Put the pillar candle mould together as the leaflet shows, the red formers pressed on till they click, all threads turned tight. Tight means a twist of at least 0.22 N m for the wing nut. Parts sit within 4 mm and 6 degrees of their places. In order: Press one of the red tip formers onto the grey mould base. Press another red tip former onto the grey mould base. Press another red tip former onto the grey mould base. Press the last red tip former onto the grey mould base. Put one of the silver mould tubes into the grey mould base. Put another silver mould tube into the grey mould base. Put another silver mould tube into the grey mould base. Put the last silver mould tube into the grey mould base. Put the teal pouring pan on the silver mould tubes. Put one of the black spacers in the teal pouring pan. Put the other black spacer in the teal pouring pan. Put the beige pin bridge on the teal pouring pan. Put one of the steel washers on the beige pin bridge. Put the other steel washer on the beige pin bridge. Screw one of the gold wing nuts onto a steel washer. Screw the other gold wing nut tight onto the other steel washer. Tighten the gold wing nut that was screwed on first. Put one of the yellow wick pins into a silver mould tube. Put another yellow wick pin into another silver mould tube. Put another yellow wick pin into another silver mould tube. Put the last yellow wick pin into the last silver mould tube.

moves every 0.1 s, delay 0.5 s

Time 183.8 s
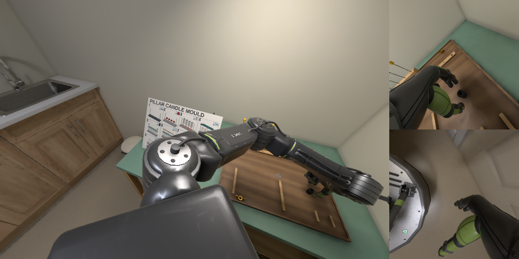C542 R548747154425567500566574492096t515488623i521606624m504606625r487607622l472604602e552622151 L628638308500600501455500411045t515483625i524423626m506423625r490460566l479461560e551573325 E573542

L499509500t500495500i500506500m500505500
L499507501t500495500i500506500m500505500
Lt500494500i500506500m500505500
Lt500494500i500506500m500505500
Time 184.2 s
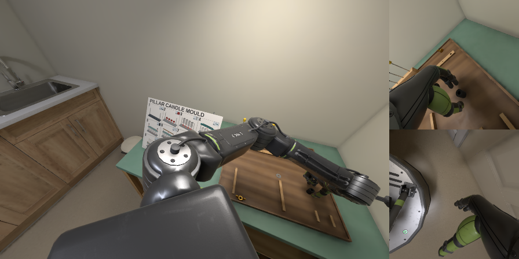C542 R548746154426567500566574492096t515488623i521606624m504606625r487607622l472604602e552622151 L628640309500600500454500411037t515479625i524428626m506427625r490460566l479461560e551573325 E573542

Lt500495500i500506500m500505500
Lt500499500m500505500
Li499501499m500505500
Lt500499499m500505500
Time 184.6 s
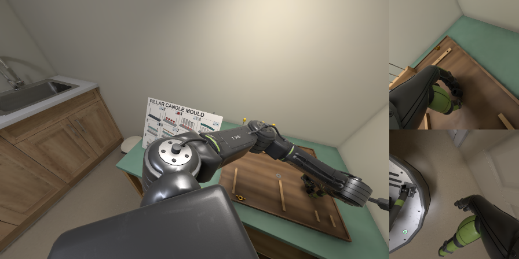C542 R548746154425567500566574492096t515488623i521606624m504606625r487607622l472604602e552622151 L628645309500600500454500411025t515473625i524435626m506433625r490460566l479461560e551576324 E573542

Lm500506500
Lt500495499i500503500m500501499
L499495500t501490498i500505499m500502498r500500499l500500499
L499491500t501488497i499505499m500502498r500500497l500500497
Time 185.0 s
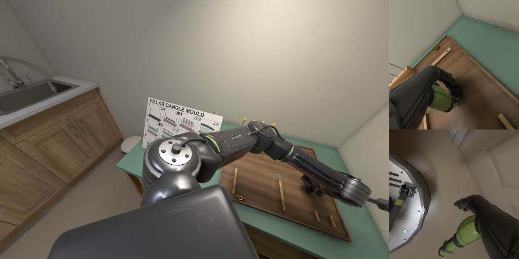C542 R548746154425567500566574492096t515488623i521606624m504606625r487607622l472604602e552622151 L628645309500600500454500411015t515469625i525440626m506439626r490460566l479461560e551576324 E573542

L499484501i499505498m500504498l501500497
L498481501r500500497
L499487500i499506498m500505498r500500497l501499497
L499495500
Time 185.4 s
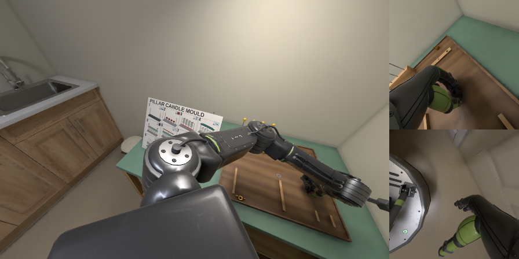C542 R548746154425567500566574492096t515488623i521606624m504606625r487607622l472604602e552622151 L628645309500600500454500411014t515471625i524440626m506443626r490460566l479461560e551576324 E573542

Lr500500497l500500498
Lt501489497r500499497l500500498
L497498502l500500498
L489491509i499507498r500499498l500499498
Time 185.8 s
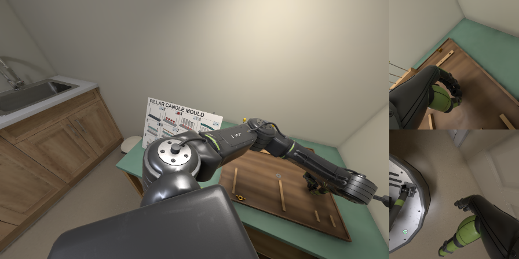C542 R548746154425567500566574492096t515488623i521606624m504606625r487607622l472604602e552622151 L628639309500600500454500411012t515468625i524440626m506442625r490460563l479461557e551573325 E573542

L480483519r500499498e485489523
L470479529t501488497l500499499e475485533
L462480536500501500500i498507498m499506498r499499499l500499499e464486539
L457479541t501487496m499506497r499499499e457486540
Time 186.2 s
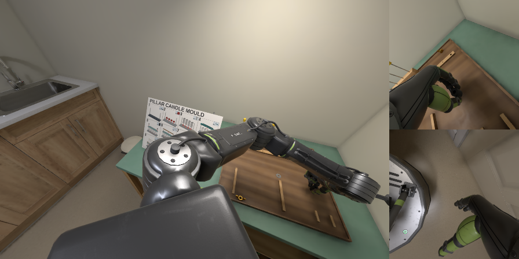C542 R548746154425567500566574492096t515488623i521606624m504606625r487607622l472604602e552622151 L628638309500600500454500411012t515468625i524440626m507442625r490460559l479461554e551573325 E573542

L454479543501502500500r499499499l500499499e451485538
L453479543r500498499
L453479543500501500500
L454479543500501500500
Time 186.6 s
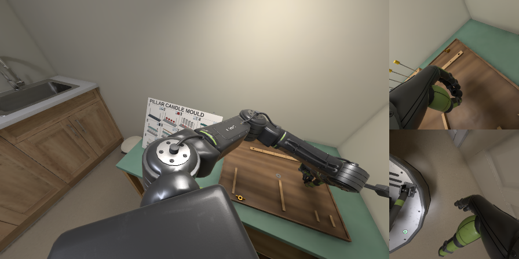C542 R548747154425567500566574492096t515488623i521606624m504606625r487607622l472604602e552622151 L620633316500600500454500411012t515468625i525440626m507442625r490459557l479459552e544569335 E573542

L454480543500502500500
L454480543
L454479543500501500500
L454479542501501500500
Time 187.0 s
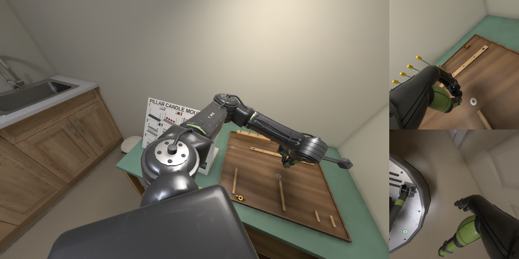C542 R548746153425567500566574492096t515488623i521606624m504606625r487607622l472604602e552622150 L601625334500600501452501412012t515468624i524440626m506443625r490458556l478458551e524563351 E573542

L454479542501502500500
L454479542500502500500
L454479542
L454479542500501500500
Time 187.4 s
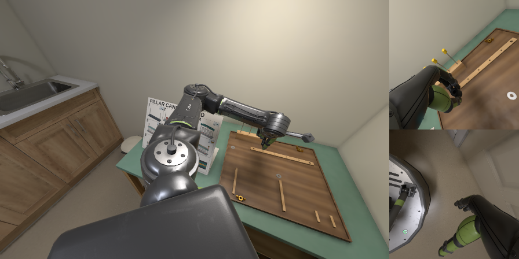C542 R548746153425567500566574492096t515488623i521606624m504606625r487607622l472604602e553622150 L582616352501600500451500413012t515468624i524440626m506443625r490457556l478458551e498558359 E573542

L455480541e457497485
L456481540500501499500e464500485
L459483537e471502486
L464485533501501500500e479501488
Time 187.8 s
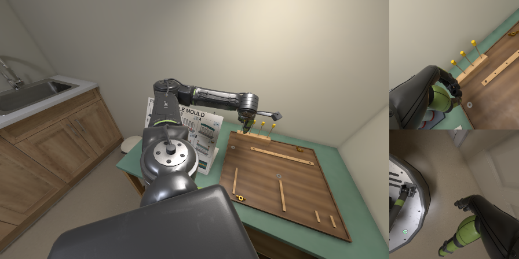C542 R548746153426567500566574492096t515488623i521606624m504606625r487607622l472604602e553622150 L563608371501600500449501414012t515468624i524440626m506443625r490457556l478458551e473554357 E573542

L470489528e485501491
L478496521
L485501514500501500500
L492503507
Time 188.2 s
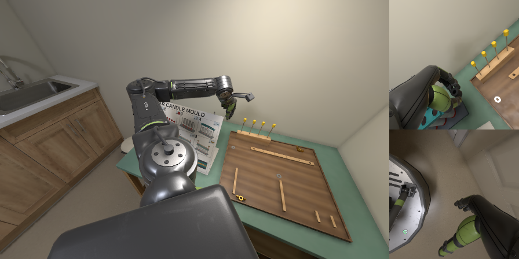C542 R549746153426567500567574492096t515488623i521606624m504606625r487607622l472604602e553622150 L543599389502600500448501415012t515468624i524440626m506443625r490457556l478458551e454552351 E573542

hold
hold
hold
hold
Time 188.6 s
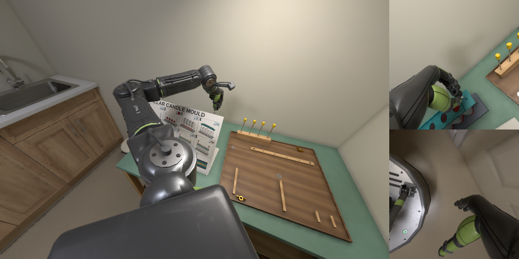C542 R549746153426567500567574492096t515488623i521606624m504606625r487607622l472604602e553622150 L530595402502600501447502415012t515468624i524440626m506443625r490457556l478458551e447553347 E573542

hold
L502499497i498508497m500505498
hold
hold
hold
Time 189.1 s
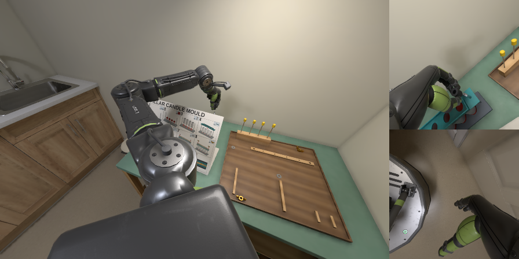C542 R549746153426567500567574492096t515488623i521606624m504606625r487607622l472604602e553622150 L528596404502600501446502416012t515468624i524440626m506443625r490457556l478458551e446553346 E573542

L502503499500500499500
L503507499499500498500
L502508500
L502507500
L501505500
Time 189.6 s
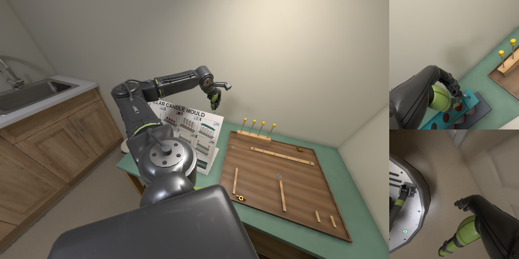C542 R549746153426567500567574492096t515488623i521606624m504606625r487607622l472604602e553622150 L528596403502600501446502416012t515468624i523440626m506443625r490457556l478458551e446553346 E573542

L501503499
L500501499
hold
hold
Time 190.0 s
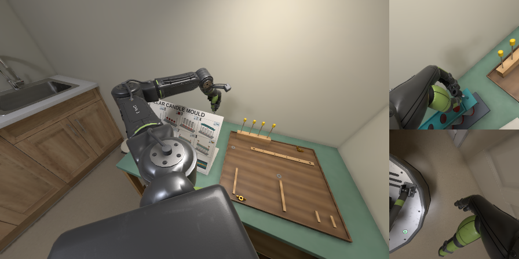C542 R549746153426567500567574492096t515488623i521606624m504606625r487607622l472604602e553622150 L529599403504600500446502416012t515468624i523440626m506443625r490457556l478458551e446553347 E573542

hold
L501498500
L501499500
L501502500500500501500
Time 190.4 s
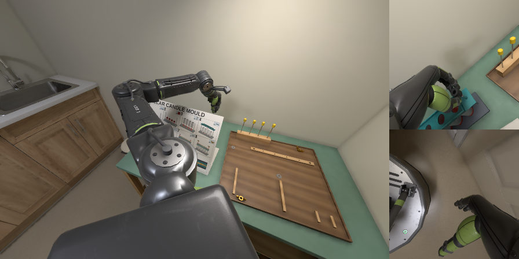C542 R549746153426567500567574492096t515488623i521606624m504606625r487607622l472604602e553622150 L529601404504600500446502416012t515468624i523440626m506443625r490457556l478458551e447552347 E573542

L500505500
L500508499
L500510499
L500514499
L501517499
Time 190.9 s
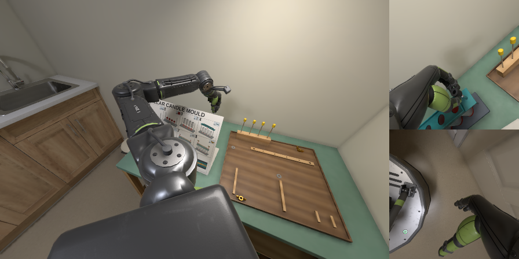C542 R549746153426567500567574492096t515488623i521606624m504606625r487607622l472604602e553622150 L529601404504600500446502416012t515468624i523440626m506443625r490457556l478458551e447552347 E573542

L501517499
L501515499
L501511499
L500508499
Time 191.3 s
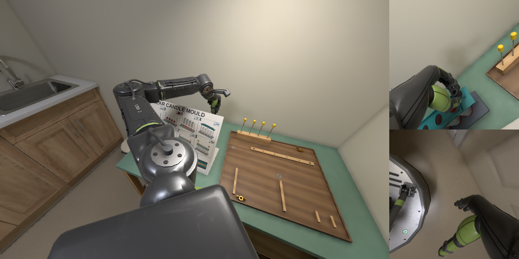C542 R549746153426567500567574492096t515488623i521606624m504606625r487607622l472604602e553622150 L529606404503600500446501416012t514468624i523440626m506443625r490457556l478458551e447552347 E573542

hold
hold
hold
hold
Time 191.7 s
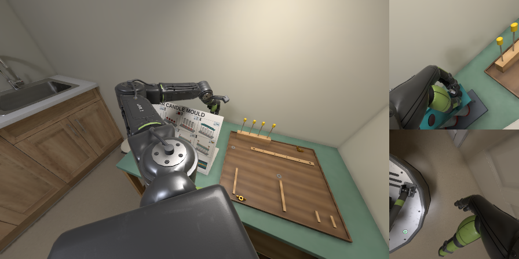C542 R549746153426567500567574492096t515488623i521606624m504606625r487607622l472604602e553622150 L529613404503600500446501416012t514468624i523440625m506443625r490457556l478458551e448552347 E573542

Lt501491498i499506498m500504498
Lt500497499i500502499m500501499
L501499499t500501500i500499500m500499500
Lt500503500i500497500m500497500
Lt500505500i500495500m500495500
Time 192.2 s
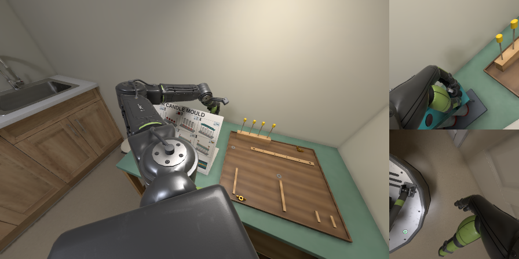C542 R549746153426567500567574492096t515488623i521606624m504606625r487607622l472604602e553622150 L529615404503600500446501416012t514468624i523440625m506443625r490457556l478458551e448552348 E573542

Lt501511500i500488500m500485500r500502504l500502504
Lt501507500i500490500m500488500l500501503
Li500494500r500502507l501502506
Lr500501504l501500503
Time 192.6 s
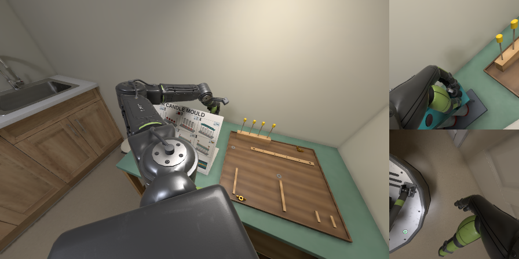C542 R549746153426567500567574492096t515488623i521606624m504606625r487607622l472604602e553622150 L529615404503600500446501416015t514470625i524439625m506442625r490457556l478458551e448552348 E573542

Lr500500504l500500503
Lr500500502l500500502
Lt500499500r500500502
L500497499r500500502
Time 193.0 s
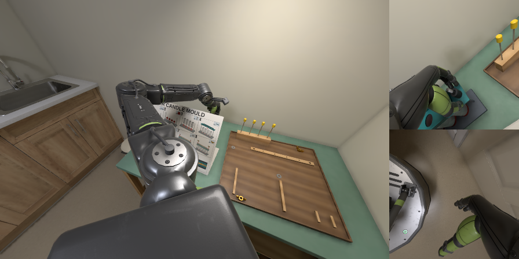C542 R549746153426567500567574492096t515488623i521606624m504606625r487607622l472604602e553622150 L529615404503600500446501416036t515479625i524428625m506428625r490459559l478459554e448552348 E573542

L501491498l500500501
L503484497r500501501
L510480494
L517481491l501501501
L520486489
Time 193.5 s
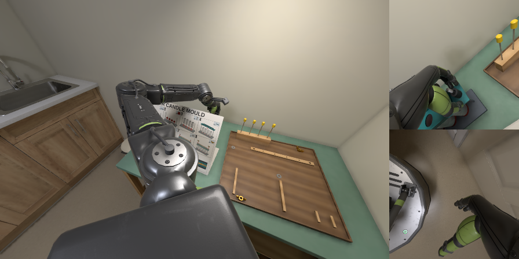C542 R549746153426567500567574492096t515488623i521606624m504606625r487607622l472604602e553622150 L529615404503600500446501416036t515479625i524428625m506428625r490459564l478460558e448552348 E573542

L518491490
L511495494
hold
L500499499
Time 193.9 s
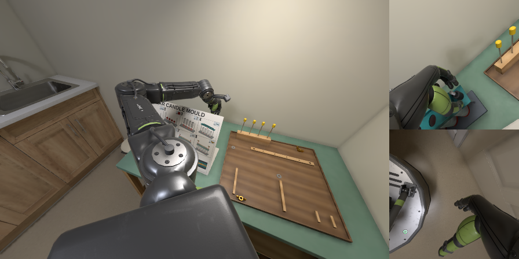C542 R549746153426567500567574492096t515488623i521606624m504606625r487607622l472604602e553622150 L531609403503600500446502416036t515478625i524428625m506428625r490460566l478460559e449552348 E573542

hold
hold
Lt500504500i499495501m500504498
Lt500514501i497484502m499517487
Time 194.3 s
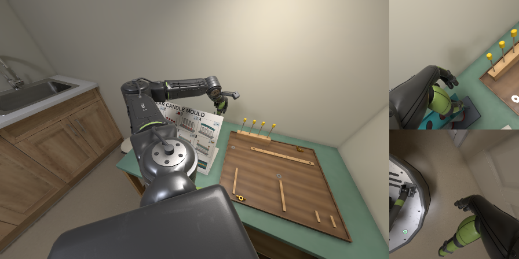C542 R548746153426567500566574492096t515488623i521606624m504606625r487607622l472604602e553622150 L538605400503600500446501416036t515478625i524428625m506428625r490460566l479461560e452552350 E573542

Lt500525501i494477501m499528467
Lt500528498i495476498m500522459
Lt500520497i494483496m501510466
Li497491497m501502486
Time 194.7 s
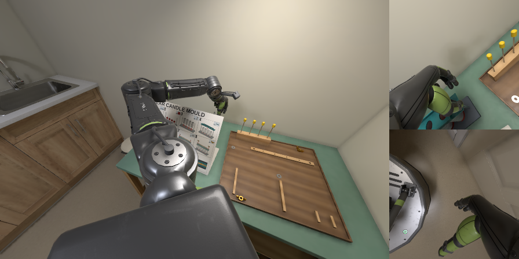C542 R549746153426567500567574492096t515488623i521606624m504606625r487607622l472604602e553622150 L538605400503600500446501416036t515478625i524428626m506428625r490460566l479461560e452552350 E573542

Lm501500494
Lm500500497
L502499497t500495501i500506501
L511499489500499500500t500489501i500511501m500500499
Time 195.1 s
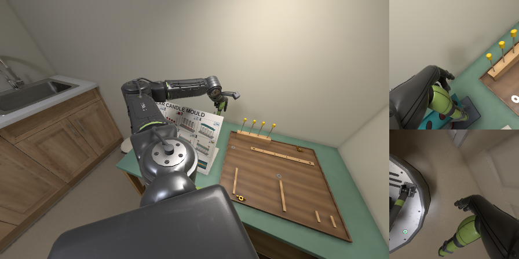C542 R549746153426567500567574492096t515488623i521606624m504606625r487607622l472604602e553622150 L538605400503600500446501416063t515506625i518400626m505456586r490460566l479461560e452552350 E573542

L523499479501498500500t500486501i499513501
L532499470501498500500t500488497i499513492
L538499465500498500500t500489491i500513486
L543499461500497500500t501487483i502512484
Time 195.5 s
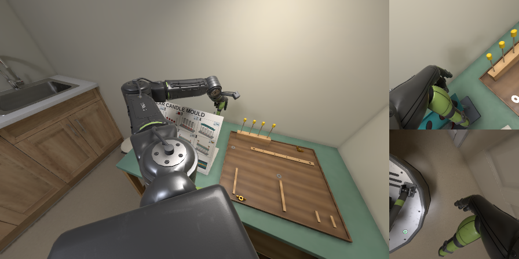C542 R549746153426567500567574492096t515488623i521606624m504606625r487607622l472604602e553622150 L538605400503600500446501416071t515512623i515395624m506457575r490460566l479461560e452552350 E573542

L545500459500497501500i502510490
L546501458501497501500t500490491i500503496
L548502459501496500500t500497497i500503499e555503510
L549506461500496500500t500497499i500502500e560502506
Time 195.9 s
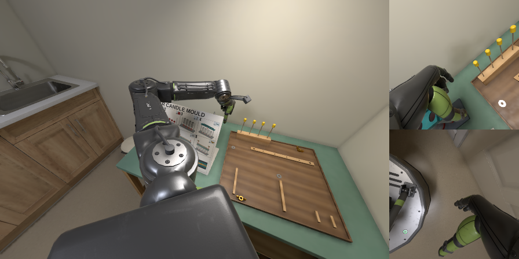C542 R549746153426567500567574492096t515488623i521606624m504606625r487607622l472604602e553622150 L549606390503600500448502415045t515495623i515414621m506457574r490460566l479461560e457552352 E573542

L550510465500496501500t500500499i500503499l500500499e562502501
L550518471500497501500t500496499i501505499m500500497r500499498l500499498e561506496
L551523477500497500500t500500499i500501500m500499500r500499500l500499500e560509490
L550531485500496500500t500498500i500502500m500500499r500500499l500500499e556512486
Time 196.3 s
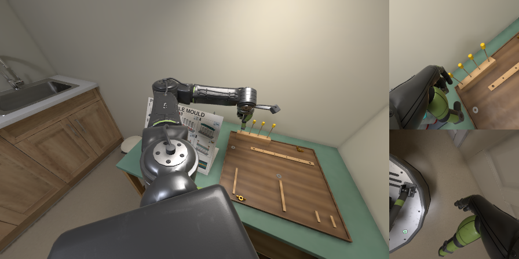C542 R549746153426567500567574492096t515488623i521606624m504606625r487607622l472604602e553622150 L568606373502600501452502412026t516482607i516425608m506457574r490460566l479461560e475554358 E573542

L547536492500496500500t500500501i499498501m500500501r500500501l500501501
L542538499501497500500m500500501
L537537502501498500500i500498500
L530534503500498500500
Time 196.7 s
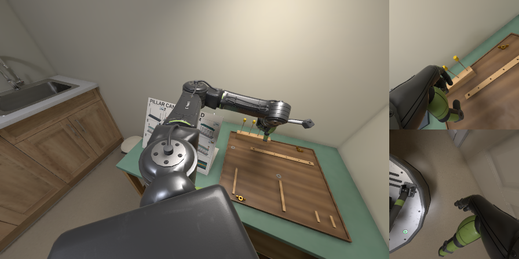C542 R548746154425567500566574492096t515488623i521606624m504606625r487607622l472604602e552622151 L589613360501600501457502410022t516479606i517429607m506457573r490460565l479461558e501556358 E573542

L524530503
L517525503500499499500
L510520502
L504511501
